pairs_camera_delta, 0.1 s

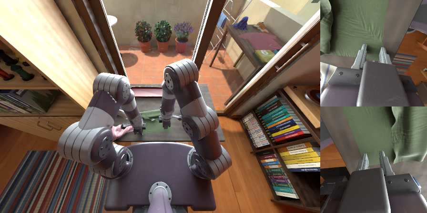R 38 135 775, 0 55 84, -7 -83 55, 32. L -138 180 771, 1 54 84, 0 84 -54, 36. Base. Head 0 57. Camera 760, 0 -54 -84

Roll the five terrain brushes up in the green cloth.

R: position x=+14 y=+11 z=-6 rotation rx=+0.1 ry=+0.0 rz=-0.5 | L: position x=+0 y=+2 z=+2 rotation rx=+0.1 ry=+0.1 rz=-0.1 grip=+1 | head pan=-0.1 tilt=+0.0
